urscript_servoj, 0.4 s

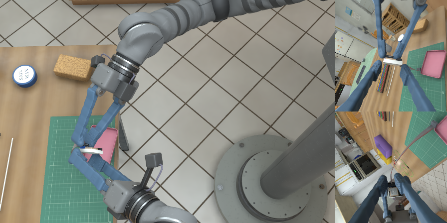R joints 48 22 -36 98 -144 66 89, 690 -6 1063, 61 68 -40, -52 -5 -85, 16. L joints 76 43 -83 97 -116 21 -58, 691 36 1051, 60 -73 -33, -52 -5 -85, 44. Camera 563 275 1808, -7 -39 -92, -99 17 1
servoj([0.8378, 0.3906, -0.6275, 1.7133, -2.5167, 1.1536, 1.5502]) # right
rq_move(222) # right
servoj([1.3266, 0.7502, -1.4563, 1.7002, -2.0317, 0.3620, -1.0159]) # left
rq_move(165) # left

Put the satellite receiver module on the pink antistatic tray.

servoj([0.8373, 0.3919, -0.6266, 1.7141, -2.5143, 1.1540, 1.5495]) # right
rq_move(255) # right
servoj([1.3282, 0.7537, -1.4576, 1.7023, -2.0267, 0.3601, -1.0199]) # left
rq_move(149) # left
